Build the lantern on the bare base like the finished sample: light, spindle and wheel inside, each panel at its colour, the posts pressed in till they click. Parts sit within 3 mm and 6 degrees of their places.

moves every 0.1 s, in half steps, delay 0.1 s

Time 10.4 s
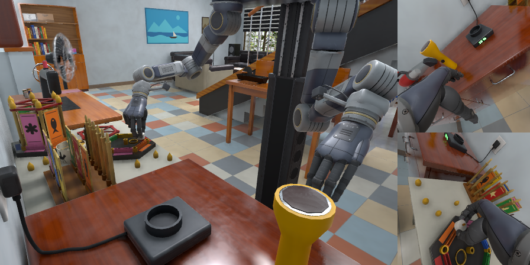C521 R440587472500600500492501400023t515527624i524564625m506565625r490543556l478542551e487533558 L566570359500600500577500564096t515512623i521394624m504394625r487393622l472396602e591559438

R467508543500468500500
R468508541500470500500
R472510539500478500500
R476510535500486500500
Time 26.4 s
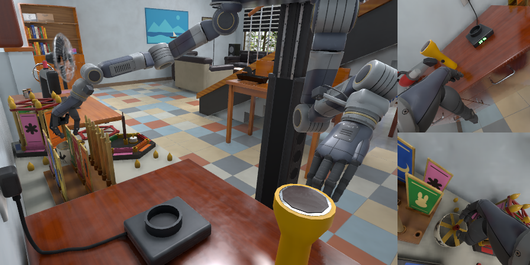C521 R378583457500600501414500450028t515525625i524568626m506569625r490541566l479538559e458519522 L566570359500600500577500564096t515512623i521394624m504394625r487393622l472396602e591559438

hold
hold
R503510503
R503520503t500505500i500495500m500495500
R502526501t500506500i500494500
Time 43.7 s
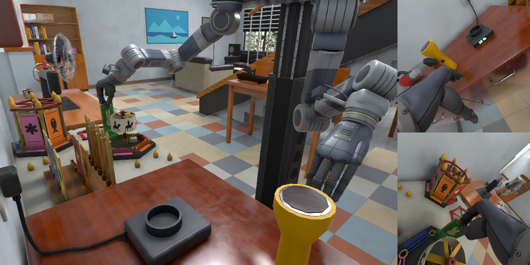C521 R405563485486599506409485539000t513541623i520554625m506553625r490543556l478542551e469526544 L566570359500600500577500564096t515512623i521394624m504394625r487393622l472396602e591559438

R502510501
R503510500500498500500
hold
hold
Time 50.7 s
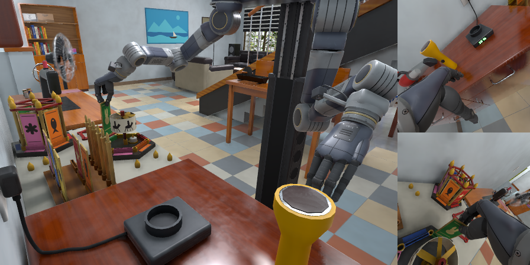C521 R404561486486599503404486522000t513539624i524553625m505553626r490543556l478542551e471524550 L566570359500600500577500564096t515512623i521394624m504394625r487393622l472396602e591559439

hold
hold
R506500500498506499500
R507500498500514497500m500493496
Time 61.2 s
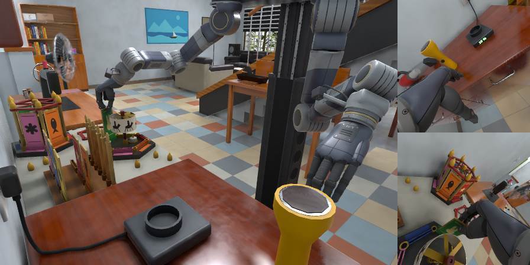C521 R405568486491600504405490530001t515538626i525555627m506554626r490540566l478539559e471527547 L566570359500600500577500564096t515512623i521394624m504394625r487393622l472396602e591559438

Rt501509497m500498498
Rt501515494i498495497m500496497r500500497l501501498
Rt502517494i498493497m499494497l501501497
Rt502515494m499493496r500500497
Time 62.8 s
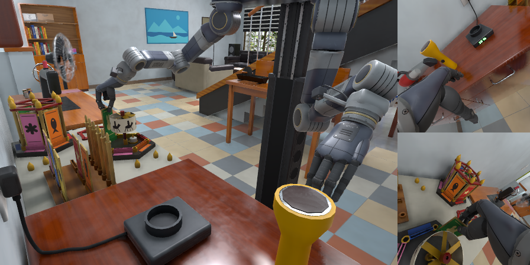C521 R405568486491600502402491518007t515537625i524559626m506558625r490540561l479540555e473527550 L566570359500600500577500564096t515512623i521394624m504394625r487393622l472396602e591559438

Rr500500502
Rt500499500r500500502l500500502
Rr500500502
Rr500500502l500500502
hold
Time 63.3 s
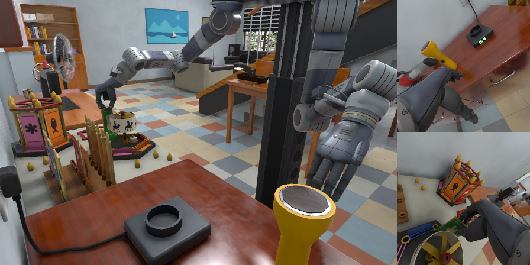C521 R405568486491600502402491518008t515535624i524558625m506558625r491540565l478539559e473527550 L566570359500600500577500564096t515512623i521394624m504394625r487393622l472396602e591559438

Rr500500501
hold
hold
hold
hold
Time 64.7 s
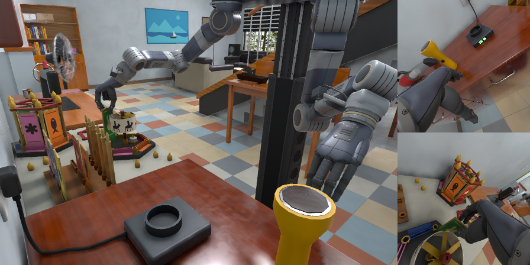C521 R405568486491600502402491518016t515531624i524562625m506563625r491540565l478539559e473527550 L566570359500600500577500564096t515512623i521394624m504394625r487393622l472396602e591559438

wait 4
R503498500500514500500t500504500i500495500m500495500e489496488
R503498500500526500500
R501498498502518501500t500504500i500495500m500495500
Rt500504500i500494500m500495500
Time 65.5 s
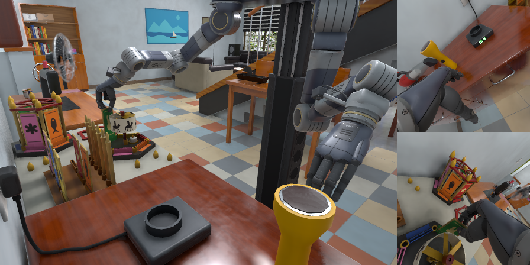C521 R405567486491600503405490530008t515535624i524558625m506558625r491540565l478540559e471527547 L566570359500600500577500564096t515512623i521394624m504394625r487393622l472396602e591559438

Rt500504500i500495500m500495500
Rt500504500i500494500m500495500
Rt500502500i500498500m500495500
R502500501t500505499i499497499m500499499
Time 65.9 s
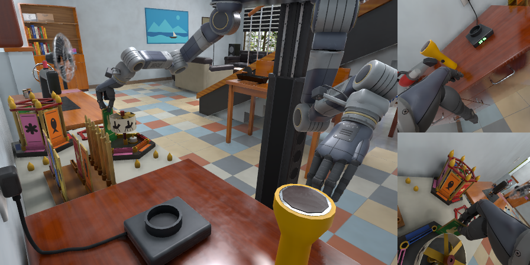C521 R405567486491600503405490530001t515537625i524553626m506553626r491540565l478540559e471527547 L566570360500600500577500564096t515512623i521394624m504394625r487393622l472396602e591559438

Rt501511496i498495497m500497497r500501498l501500498
R500498503498494499500t501515494i498493496m500496496r500500497
R499496502498486499500i498493497l501501497
R499496502500484500500i498491497m499494497r499500497
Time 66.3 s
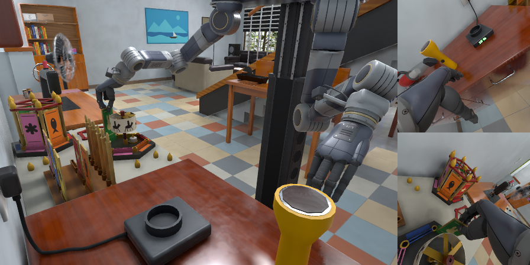C521 R405567486491600502404491526000t515539624i524554625m507553624r491540563l479540557e472527548 L566570359500600500577500564096t515512623i521394624m504394625r487393622l472396602e591559438

R503500500500484500500t501510497i499493498m499495498r500500498
R504500501500490500500t500503499i500497499m500499500r500500501l500499501
Rt500499500i500500499m501501500l500499501
Rt499498500i500502499m501503500
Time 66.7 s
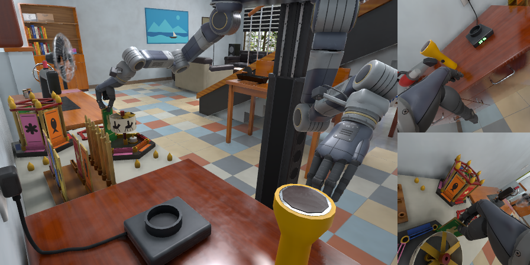C521 R405567486491600502402491518001t516538624i524555626m506553625r490540563l479540557e473526550 L566570359500600500577500564096t515512623i521394624m504394625r487393622l472396602e591559438

Rm500503500
hold
Ri500501500
hold
hold
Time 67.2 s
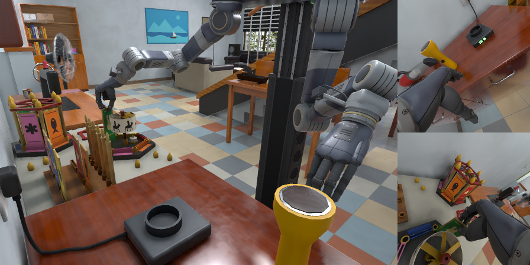C521 R405568486491600502402491518005t515536624i524557625m506556625r490540563l479539557e473526550 L566570359500600500577500564096t515512623i521394624m504394625r487393622l472396602e591559438

Ri500501500m500501500r500500501l500500501
Rm500502500r500500502l500500502
Rt500499500
Rr500500502
Rl500500501
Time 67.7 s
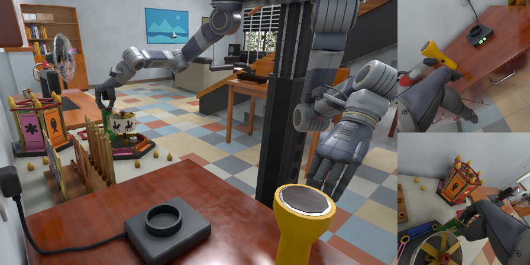C521 R405567486491600502402491518007t515536624i524558625m506558625r490540565l479539559e473526550 L566570359500600500577500564096t515512623i521394624m504394625r487393622l472396602e591559438

hold
Rt500495500i500505500m500505500
hold
hold
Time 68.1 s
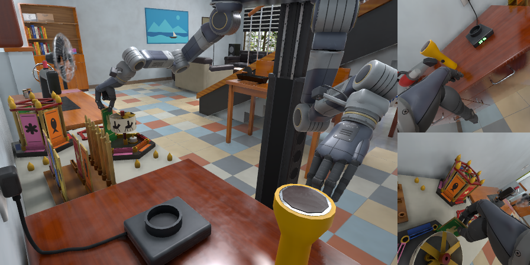C521 R405567486491600502402491518014t515532624i524561625m506561624r491540566l478539559e473526550 L566570359500600500577500564096t515512623i521394624m504394625r487393622l472396602e591559438

Rm500502501
hold
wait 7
R500488500
R501474498
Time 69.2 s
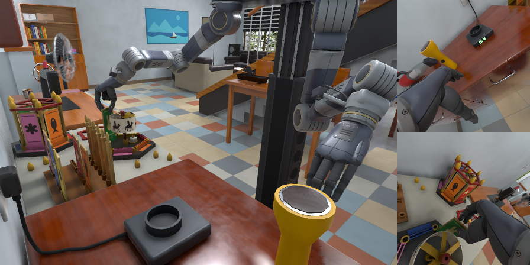C521 R405567486491600502402491518017t515531624i524563625m506563625r491540566l478539559e473526550 L566570359500600500577500564096t515512623i521394624m504394625r487393622l472396602e591559438

R502458494500498500500e484478500
R503446487500496500500e477472496
R500442472500490500500e472472487
R498444453500484500500e467472477
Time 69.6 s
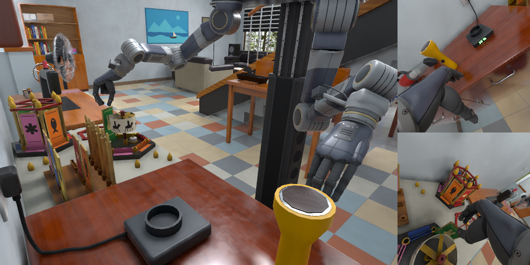C521 R405558484491600502402491516017t515531624i524563625m506563625r491540566l478539559e468521549 L566570360500600500577500564096t515512623i521394624m504394625r487393622l472396602e591559439

R496450434500476500500e463468466
R493458418500468500500
R491466411500466500500
R491476406498466499500
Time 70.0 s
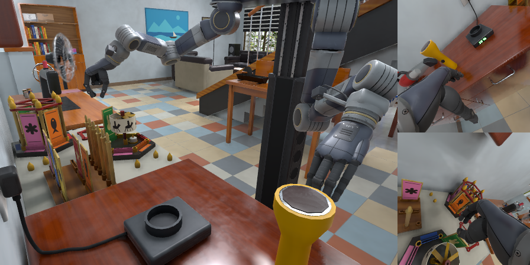C521 R403547468491600500400491496017t515531624i524563625m506563625r491540566l478539559e460515540 L566570359500600500577500564096t515512623i521394624m504394625r487393622l472396602e591559439

R492488404498466499500
R492498404500466500500e477480444
R495508404499464502500e480482444
R499518405499464502500
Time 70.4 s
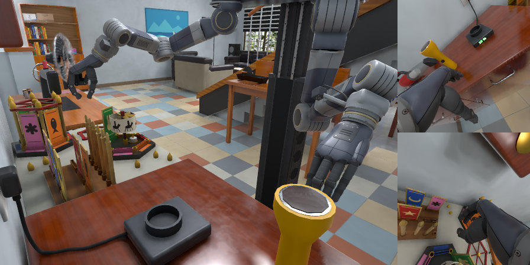C521 R401546446493600498405493469017t515531624i524563625m506563625r491540566l478539559e455510528 L566570359500600500577500564096t515512623i521394624m504394625r487393622l472396602e591559439

R505530410500466500500
R511536415500468500500
R515538426500472500500
R519538437497476500500
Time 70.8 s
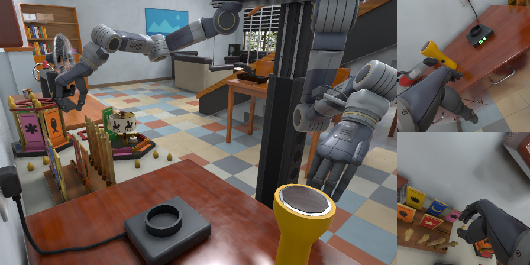C521 R402553426494600497416493446017t515531624i524563625m506563625r491540566l478539559e454511515 L566570359500600500577500564096t515512623i521394624m504394625r487393622l472396602e591559439

R521536450497482500500e504506467
R521532463500490500500
R516522475500496500500
R513516485499498502500
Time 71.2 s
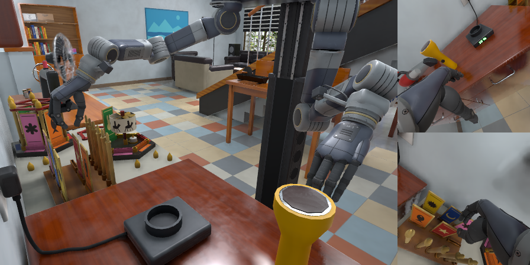C521 R406560416495600496423493437017t515531624i524563625m506563625r491540566l478539559e455512510 L566570359500600500577500564096t515512623i521394624m504394625r487393622l472396602e591558439

R507508495
hold
hold
hold
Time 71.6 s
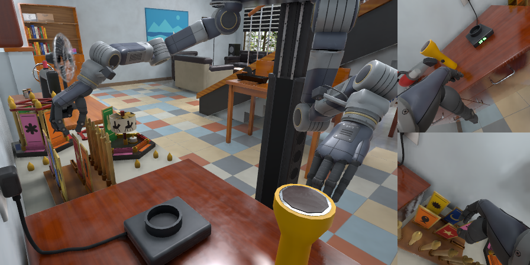C521 R407562414494600496423493436017t515531624i524563625m506563625r491540566l478539559e456513508 L566570359500600500577500564096t515512623i521394624m504394625r487393622l472396602e591558439

hold
R503508503
R505518504t500503501i500497501m500495500
R503526505500500497500t500504501i500496501
R502526504t500505500i500495500m500494500
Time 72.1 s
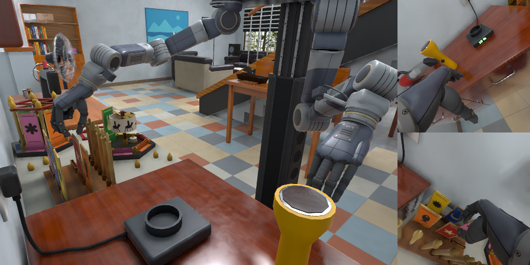C521 R407564414494600496423493436016t515531624i524562625m506563626r491540566l478539559e456514508 L567570359500600500577500564096t515512623i521394624m504394625r487393622l472396602e591558439

R502520501500500500500t500506500i500493500m500494500
R503512500t500506500i500493500m500494500
Rt500505500i499493500m500494500
R503500503i499496499m500498499
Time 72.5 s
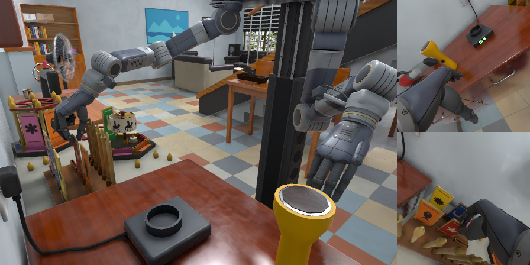C521 R408569414495600496423494436002t515537625i524554626m507554626r491540566l478539559e457517508 L566570359500600500577500564096t515512623i521394624m504394625r487393622l472396602e591558439

Rt501507497i499496498m499497498r500500499
R502500501t501513495i498494497m499495497r500500497l501500498
Rt502518493i499495497m499494497
Ri499496497r500500497l501500497
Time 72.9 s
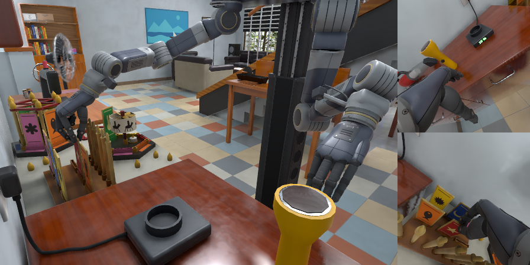C521 R408569414495600496423494436000t515537625i523551626m506552625r491540564l479539558e457517508 L567570359500600500577500564096t515512623i521394624m504394625r487393622l472396602e591558439

R502496501t502517494m500496498r500500497
R502486501i498494497l500500498
R502468501t502515494m500495497r500500497l500500498
R502440501e486472504
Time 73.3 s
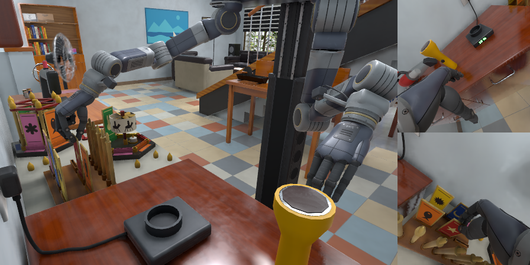C521 R408567414495600496423494436000t515539624i524553626m506553625r491540561l479540556e457516508 L566570359500600500577500564096t515512623i521394624m504394625r487393622l472396602e591558439

R502416501t501514495m499494497r499500497l500501498e482460503
R502402504e483456501
R502394504r500501498l500501498e484452500
R498392509e484450500
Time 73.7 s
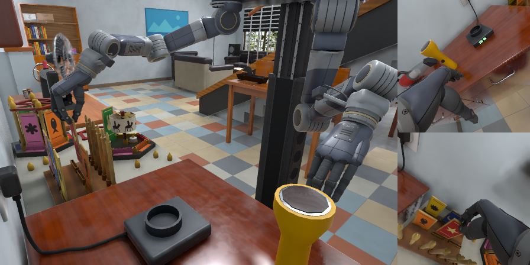C521 R408548415495600496423493436000t514539624i523553626m506554625r490540558l479540553e453506509 L566570359500600500577500564096t515512623i521394624m504394625r487393622l472396602e591559439

R497394519500502500500e486452507
R502400535r499501499l500501498e489458522
R509410555e492464540
R518428575499500502500e496480560
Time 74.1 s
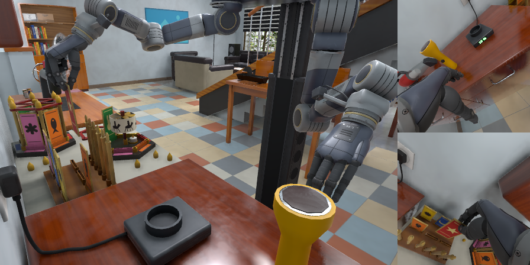C521 R407526420495600495423493437000t514539624i523553626m506554625r490541557l478541552e450496515 L566570359500600500577500564096t515512623i521394624m504394625r487393622l472396602e591559439

R526446587r500502499e502492572
R532466595e510504582
R539482599e517512585
R544498600e526520587
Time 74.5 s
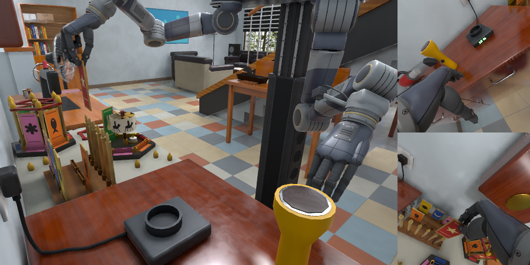C521 R413515440493600495423491437000t514539624i523553626m506554625r490543556l478542551e452497533 L566570359500600500577500564096t515512623i521394624m504394625r487393622l472396602e591559439

R544508600e534526587
R544518597500502500500e544534584
R545528596e554542582
R546536594e565546578
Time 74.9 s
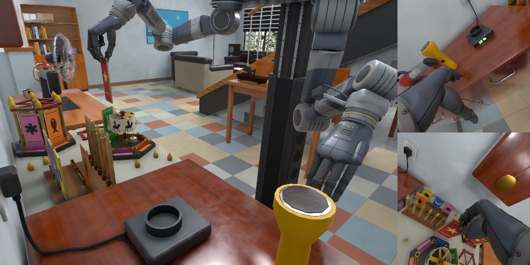C521 R421517459493600494422491438000t514539624i523553626m506554625r490543556l478542551e459502548 L566570359500600500577500564096t515512623i521394624m504394625r487393622l472396602e591559438

R544542590e574550573
R543550586e585554564
R541558579e594558556
R535568567e600560540
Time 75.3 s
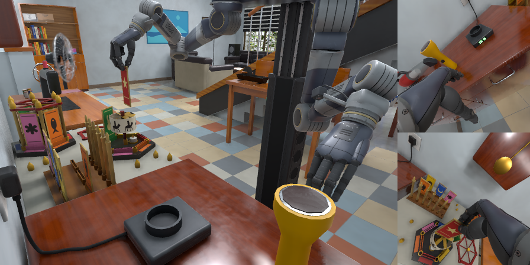C521 R432528482493600494422491438000t514539624i523553626m506554625r490543556l478542551e482517568 L566570360500600500577500564096t515512623i521394624m504394625r487393622l472396602e591559438

R529578553e598560523
R517588533e586556507
R510592513e568550494
R505584504
